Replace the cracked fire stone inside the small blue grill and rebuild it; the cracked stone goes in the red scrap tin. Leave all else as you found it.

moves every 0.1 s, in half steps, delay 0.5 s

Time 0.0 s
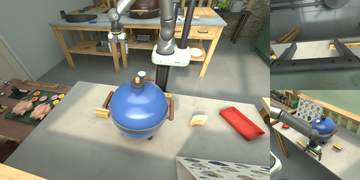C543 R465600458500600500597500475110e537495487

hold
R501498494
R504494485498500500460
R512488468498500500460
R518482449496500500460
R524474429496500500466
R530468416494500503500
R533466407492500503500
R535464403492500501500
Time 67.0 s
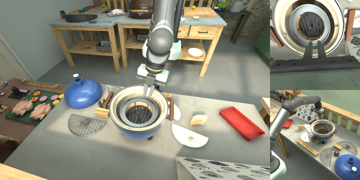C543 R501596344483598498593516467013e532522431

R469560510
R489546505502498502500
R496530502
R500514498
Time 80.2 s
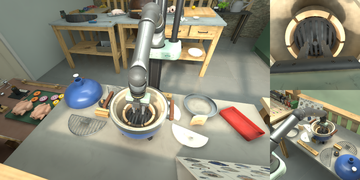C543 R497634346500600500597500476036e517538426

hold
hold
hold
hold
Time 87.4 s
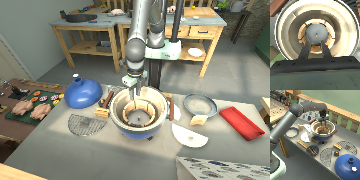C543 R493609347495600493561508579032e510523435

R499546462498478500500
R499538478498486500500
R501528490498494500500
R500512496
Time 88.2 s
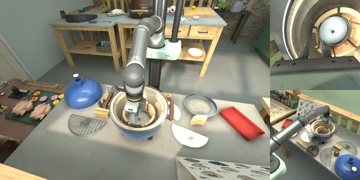C543 R493623329498599489525511596032e511553423

R498510498500496500500
R498522496500494502500
R498536496500494502500
R500544496500496500500
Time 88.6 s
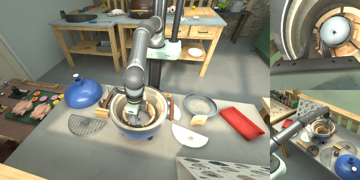C543 R493624328497599489525511596032e511553423

R500538498
R502526500500500500490
R500510504
R501504506
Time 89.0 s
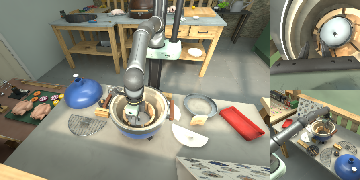C543 R492627328497599489522511597032e511557422

R500498504
hold
hold
R500502500500500500478
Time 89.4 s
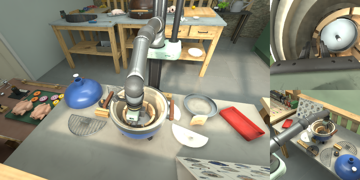C543 R492634328497599489521511597022e511560422

hold
hold
hold
hold
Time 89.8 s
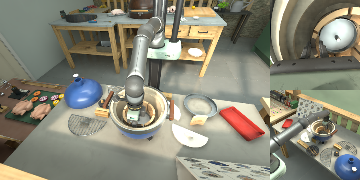C543 R492634328497599489521511597022e511558422

hold
R500498502
R500492502
R500484502
R500474502498500500500
R500464502496500500500
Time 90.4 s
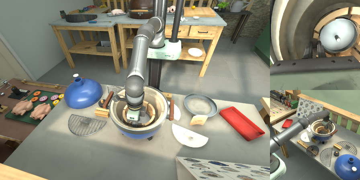C543 R492634328497599489521512597013e511558422

R500454502494500501500
R500442502494500501500
R500434504494500501500
R502424504
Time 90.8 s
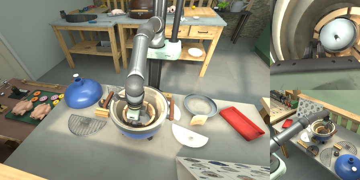C543 R492632329497599489521512597013e510555423

R506418503
R523420503500502500500
R543428507500504500500
R568440512502506498500
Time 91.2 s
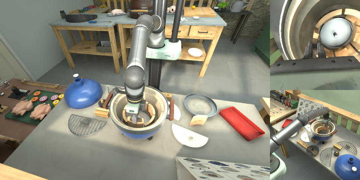C543 R492621329496599484521516596013e509543426

R587452515503508496500
R597466518503510496500
R601476518503512496500
R603484517503512496500
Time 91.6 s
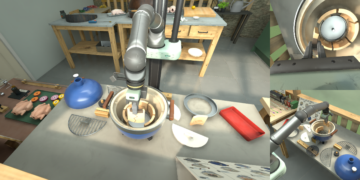C543 R496604330496599483522517596013e512533429

R605490519503510496500
R605494519503510496500
R605498519501510496500
R605504519501510496500
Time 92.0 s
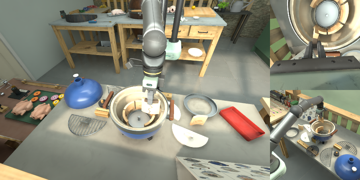C543 R515595333498599485529515594013e521523432

R603506519503510496500
R603510517503512496500
R603514517501512496500
R603516519501510496500
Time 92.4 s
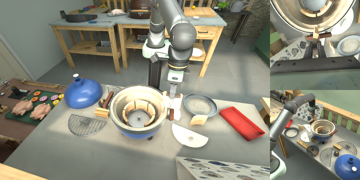C543 R538593337500599488538512592013e531518434

R603516517501510494500
R603522517501510494500
R603524517501510496500
R601526518501510496500
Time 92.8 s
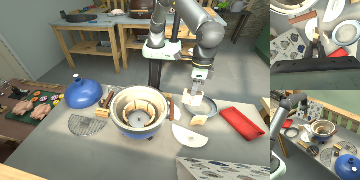C543 R564596342502599489547508588013e541517434

R599530518501510496500
R599534518501510496500
R597538516501510496500
R593544517501510494500
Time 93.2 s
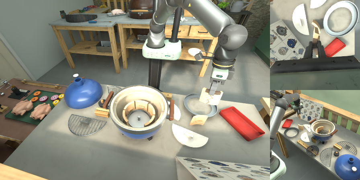C543 R584600346505599490553506585013e552520433

R591550517499508494500
R585560516500508496500
R576566513500508498500
R555566507500506498500
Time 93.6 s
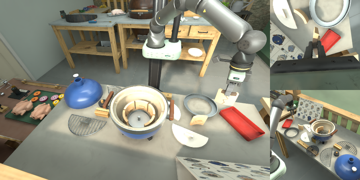C543 R606607349507599491559503580013e564526432

R535558506
R517542504500500498500
R504528501
R500512500
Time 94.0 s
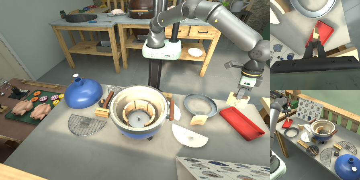C543 R627621353509599491565501576013e575537431

hold
hold
R500508502500502500508
R501520506
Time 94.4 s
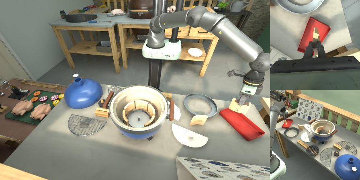C543 R632631354510599491566500575013e578543430

R500528504
R500530500
R500530500
R502524500
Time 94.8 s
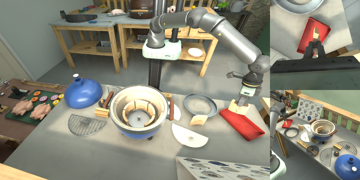C543 R632632354510599491567500575013e578544430

R500518500
R502512500
R507510495
R513510490
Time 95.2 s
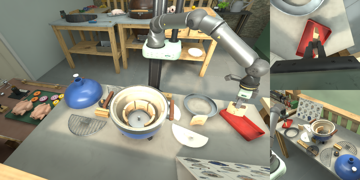C543 R632638355510599491567500574013e579547429

R509508491
R503506496500500500519
R500504500
hold
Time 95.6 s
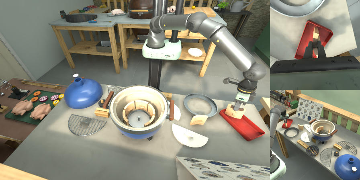C543 R633642354510599491567500574013e580550429

hold
hold
hold
R500490500
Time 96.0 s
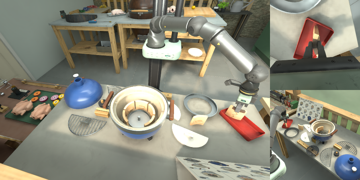C543 R634644353510599491567500574032e581554429

R500476500
R500458500
R496448499500498500500
R479452497502492500500
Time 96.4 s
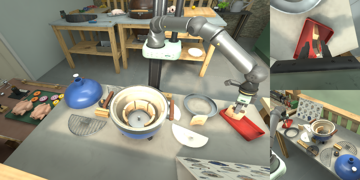C543 R634644353510599491567500574032e581554429

R459464495502484502500
R436476490502476504500
R420486488505468505500
R412496487505466505500
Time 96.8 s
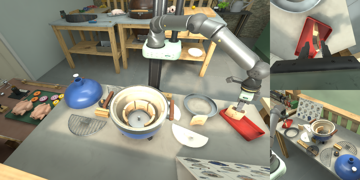C543 R634635353510599491566500575032e580548429

R409502485503464506500
R407508485503464508500
R407512485503464508500
R407514485503464506500
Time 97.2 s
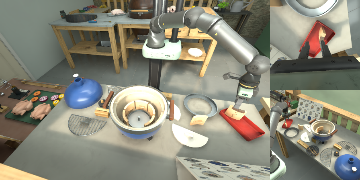C543 R621630351509599495552500585032e571542428

R411514485501466506500
R420516486501470506500
R436514490501474506500
R455508494500482504500
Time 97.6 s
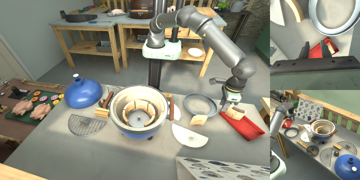C543 R601631348505600499527500596032e560541425

R473504497500490502500
R488502498
hold
hold
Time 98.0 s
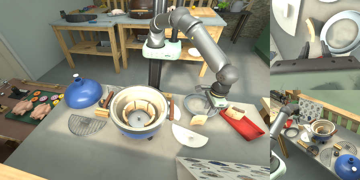C543 R583634345501600500504500600032e551542423

hold
R498510502500498500500
R498522502
R498538502498498500500
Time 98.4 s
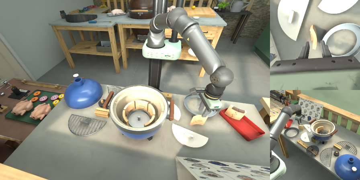C543 R580635344500600500499500600032e550542422

R500546500
R500538502
R500522500
R500510500
hold
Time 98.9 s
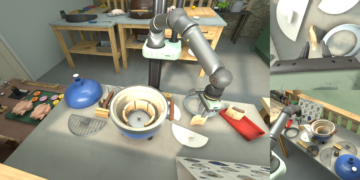C543 R580638345500600500498500600032e550544422

hold
R500498500500500500468
hold
R500500500
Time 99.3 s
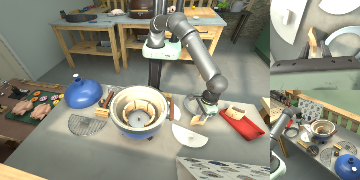C543 R580645345500600500498500600032e550547421

hold
hold
hold
R500494500
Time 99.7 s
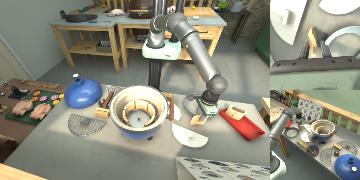C543 R580645345500600500498500600015e550547421

R500484500
R500470500
R498456500500502500500
R494432499500506500500
R490416499502512500500
R482408498502522500500
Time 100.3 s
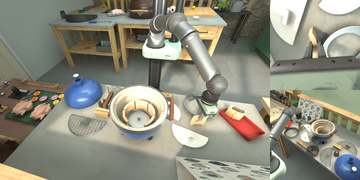C543 R580645345500600500497500600013e550546421

R473410495502530500500
R467420496502534500500
R467432496502536500500
R469444494502536500500
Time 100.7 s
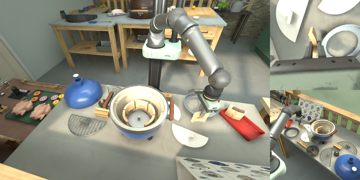C543 R579633345500600499501501600013e549538424

R471450494502536500500
R469456496502536500500
R467458496502538500500
R467464496502538500500
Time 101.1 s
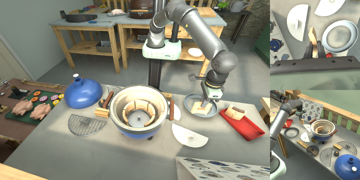C543 R573614344500600501524499597013e546530427

R469468494502536498500
R469468496502534498500
R469468494502536498500
R469472494502536500500
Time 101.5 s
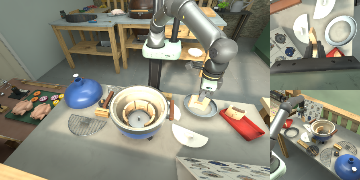C543 R566604343501600502550498587013e544527428

R469476494502536498500
R469476496500536498500
R467476496500536498500
R469478496502536498500
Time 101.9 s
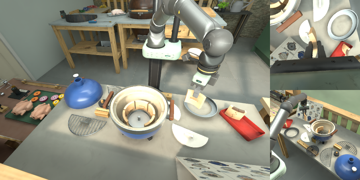C543 R559596342503600503572496570013e542526429

R469482494502536498500
R469482494500536498500
R469482496500536498500
R469484494500536498500
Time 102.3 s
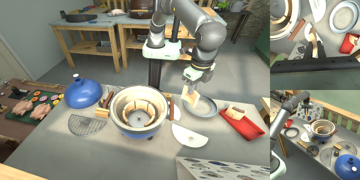C543 R552591341505600502588494547013e539525429

R467486494502536498500
R467486494502536498500
R469488494500536498500
R469488494498536498500
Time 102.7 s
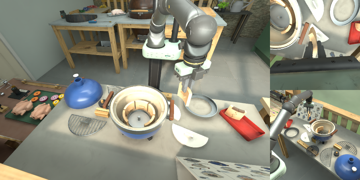C543 R545586339508600501598492517013e536525429

R469488494500536498500
R469490494500536498500
R469494494500536498500
R467492494498536498500
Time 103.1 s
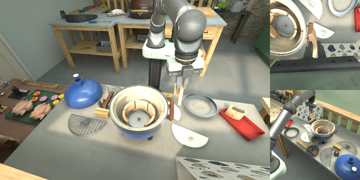C543 R538584338509600500599491493013e533526429

R467494494498536498500
R467496494500536498500
R467496494500536498500
R469500494498536500500
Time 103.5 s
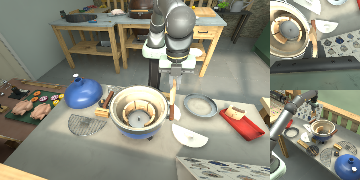C543 R531582337510599496593489466013e531525429

R469500494498536500500
R469500494498536498500
R467504494498536498500
R465504494498536498500
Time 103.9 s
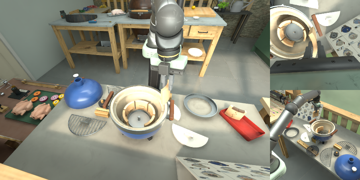C543 R524581335510599493580487441013e528526429

R467506494498536498500
R467510494498536498500
R467510494498536500500
R467514494498536500500
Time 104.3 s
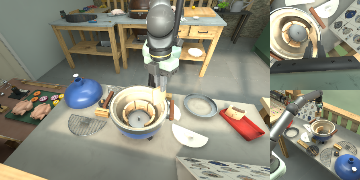C543 R517581334508599489561486422013e526525430

R467518492498538500500
R467520494498536500500
R467526494498536500500
R467536494498536500500
